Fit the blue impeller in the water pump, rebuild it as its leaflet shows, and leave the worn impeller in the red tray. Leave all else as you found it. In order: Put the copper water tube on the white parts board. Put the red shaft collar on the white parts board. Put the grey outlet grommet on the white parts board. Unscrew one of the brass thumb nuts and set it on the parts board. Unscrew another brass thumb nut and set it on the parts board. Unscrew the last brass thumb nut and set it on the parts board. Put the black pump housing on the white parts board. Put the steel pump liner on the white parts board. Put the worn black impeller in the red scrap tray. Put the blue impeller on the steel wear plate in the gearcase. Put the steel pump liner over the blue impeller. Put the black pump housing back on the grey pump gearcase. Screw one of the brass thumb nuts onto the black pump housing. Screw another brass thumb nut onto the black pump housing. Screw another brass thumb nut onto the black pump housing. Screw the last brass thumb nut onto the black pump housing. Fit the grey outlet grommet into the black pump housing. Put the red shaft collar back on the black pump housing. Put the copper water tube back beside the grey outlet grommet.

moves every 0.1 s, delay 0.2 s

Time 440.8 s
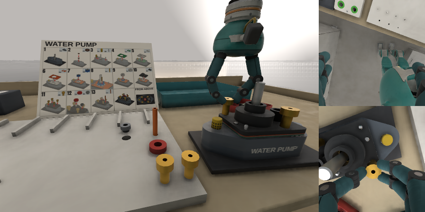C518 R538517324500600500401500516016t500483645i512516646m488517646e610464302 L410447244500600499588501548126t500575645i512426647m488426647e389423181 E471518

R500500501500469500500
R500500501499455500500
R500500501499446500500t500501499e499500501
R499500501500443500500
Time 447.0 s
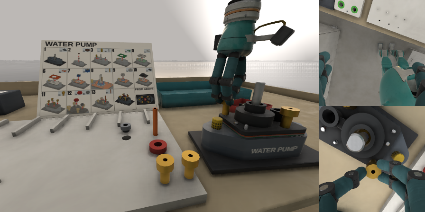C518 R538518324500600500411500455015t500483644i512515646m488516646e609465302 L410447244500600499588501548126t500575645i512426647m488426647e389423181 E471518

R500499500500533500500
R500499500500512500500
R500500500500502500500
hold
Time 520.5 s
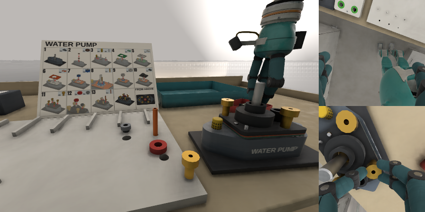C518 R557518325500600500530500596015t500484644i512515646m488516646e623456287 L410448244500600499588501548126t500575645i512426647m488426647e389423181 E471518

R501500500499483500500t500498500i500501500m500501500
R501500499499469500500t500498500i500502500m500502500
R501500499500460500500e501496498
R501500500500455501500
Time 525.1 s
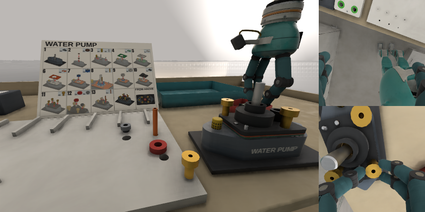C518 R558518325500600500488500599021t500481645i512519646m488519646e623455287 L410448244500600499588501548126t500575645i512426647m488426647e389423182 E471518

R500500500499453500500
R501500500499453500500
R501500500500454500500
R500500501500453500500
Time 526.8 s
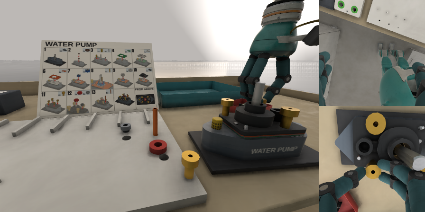C518 R558518326500600500402500482016t500483644i512516646m488517646e623457287 L410447244500600499588501548126t500575645i512426647m488426647e389423181 E471518

R500500499500528500500t500515494i500489496m500488496
R500500499500538500500
R500500499500544499500e498496501
R500500499500546499500
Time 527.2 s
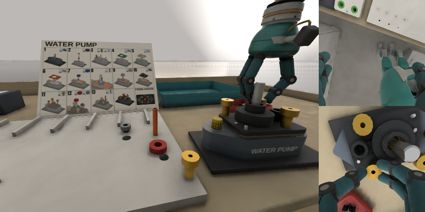C518 R558518326500600500402500521015t500484644i512515646m488516646e623456287 L410447244500600499588501548126t500575645i512426647m488426647e389423181 E471518

R500500499500547500500
R500500500500547500500
R500500500500547499500
R500500500501546499500
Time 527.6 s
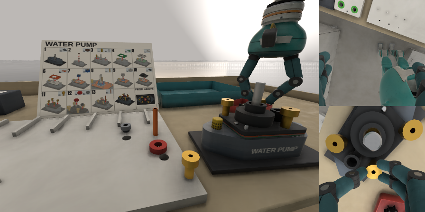C518 R558518325500600500439500579015t500484644i512515646m488516646e623455287 L410447244500600499588501548126t500575645i512426647m488426647e389423181 E471518

R500500500501546500500
R500500500500547500500
R500500500500544500500
R500500500500527500500
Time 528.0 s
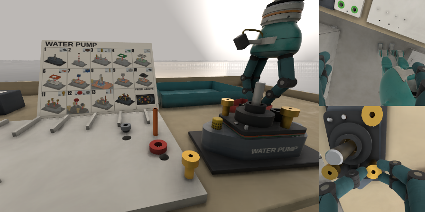C518 R558518325500600500497500600015t500484644i512515646m488516646e623455287 L410447244500600499588501548126t500575645i512426647m488426647e389423181 E471518

R501500500500509500500
hold
hold
hold
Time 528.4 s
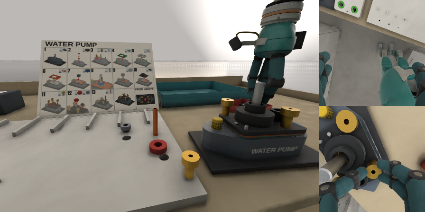C518 R557518325499600500529500596015t500484644i512515646m488516646e622455287 L410447244500600499588501548126t500575645i512426647m488426647e389423181 E471518

hold
hold
Rt500509497i500493498m500493498
R501500500500496500500t500501500i500499500m500499500
R501500499500483500500t500499500i500501500m500501500
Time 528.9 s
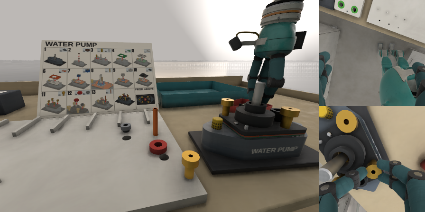C518 R557518325499600500529500596015t500484644i512515646m488516646e622455287 L410447244500600499588501548126t500575645i512426647m488426647e389423181 E471518

R501500499500469500500t500498500i500502500m500502500
R501500500499459500500
R500500500499455500500
R500500500500454500500t500500499i500499499
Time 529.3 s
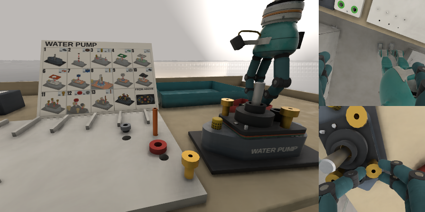C518 R558518325500600500505500600019t500482645i512518646m488518646e623455287 L410447244500600499588501548126t500575645i512426647m488426647e389423181 E471518

R501500500500454500500
R501500500500453500500
R501500501499453500500
R500500501499453500500
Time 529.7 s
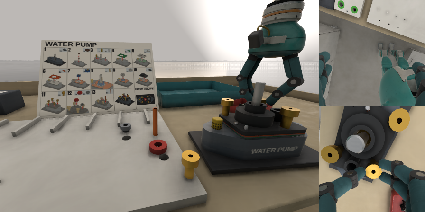C518 R558518325500600500440500580020t500481644i512518646m488519646e623456287 L410447244500600499588501548126t500575645i512426647m488426647e389423181 E471518

R500500501500454501500
R500500500500454501500
R500500500500457500500
R500500501500473500500
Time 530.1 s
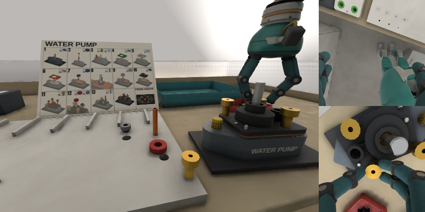C518 R558518326500600500402500521021t500481644i512519646m488519646e623456287 L410448244500600499588501548126t500575645i512426647m488426647e389423181 E471518

R500500501
R500500500500499500500
hold
hold
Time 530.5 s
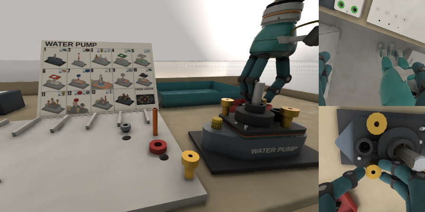C518 R558518326500600500402500480021t500481644i512518646m488519646e623457287 L410447244500600499588501548126t500575645i512426647m488426647e389423181 E471518

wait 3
R500500500500501500500t500497501i500497501m500496500
R500500500500502500500
R500500500500503500500i500500501m500499500
R500500500500505500500t500505499i500498499m500496499
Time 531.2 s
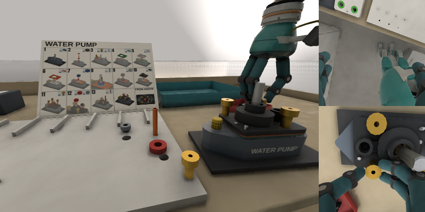C518 R558518326500600500402500480021t500480644i512518646m488519647e623457287 L410447244500600499588501548126t500575645i512426647m488426647e389423181 E471518

R501500500500516500500t500512496i500493497m500491497
R501500500500528500500t500516494i500489495m500487495
R500500500500538499500
R500500499500544499500t500514495i500489496m500485494
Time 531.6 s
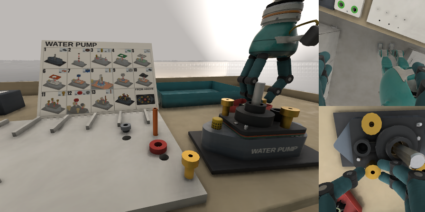C518 R558518326500600500400500499017t500483644i512516646m488517647e623456287 L410447244500600499588501548126t500575645i512426647m488426647e389423181 E471518

R500499499501546500500
R501499499501547500500t500508497i500494498m500489496
R501500500500547499500t500510496i500493498m500488496
R500500500500546499500t500512495i500491497m500486495
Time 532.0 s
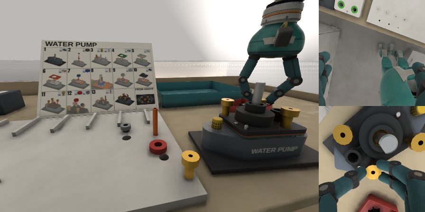C518 R558518325500600500415500553016t500483644i512515645m488517646e623456287 L410447244500600499588501548126t500575645i512426647m488426647e389423181 E471518

R500500499500546500500t500513494i500489496m500485494
R500500499500547500500
R500499499500547500500t500513495i500491497m500486495
R501499500500544499500
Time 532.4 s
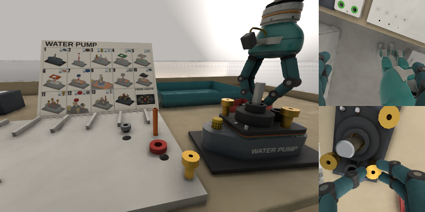C518 R558518325500600500470500595015t500484644i512514645m488517646e623456287 L410447244500600499588501548126t500575645i512426647m488426647e389423181 E471518

R501499499500527499500
R501500499500510500500
R502500499
R501500500500499500500
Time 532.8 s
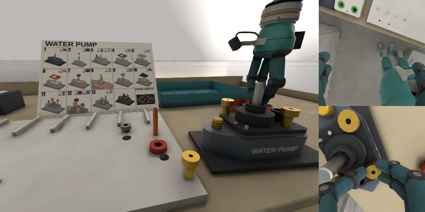C518 R557518325500600500528500596014t500484644i512514645m488517646e622457288 L410448244500600499588501548126t500575645i512426647m488426647e389423181 E471518

hold
hold
hold
hold
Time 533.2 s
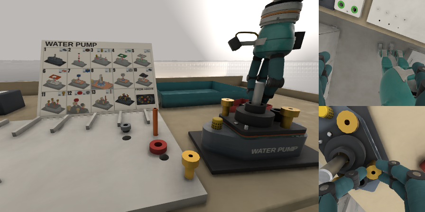C518 R557518325500600500528500596015t500483644i512514645m488517646e622457288 L410448244500600499588501548126t500575645i512426647m488426647e389423181 E471518

Rt500509496i500495498m500490496
Rt500503499i500498499m500497499
Rt500499500i500501500m500501500
Rt500498500i500502500m500502500
R501500499t500497500i500503500m500503500
Rt500497500i500504500m500504500
Rm500503500
R500500500t500499500i500502500
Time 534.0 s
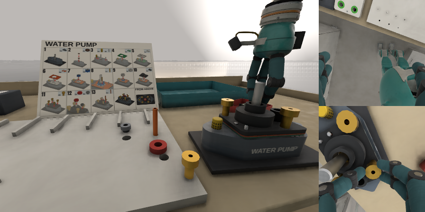C518 R557518325500600500528500596020t500481644i512516646m488519647e622457288 L410448244500600499588501548126t500575645i512426647m488426647e389423181 E471518

hold
hold
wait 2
R500489500i500502500m500501500
R499476500t500498501
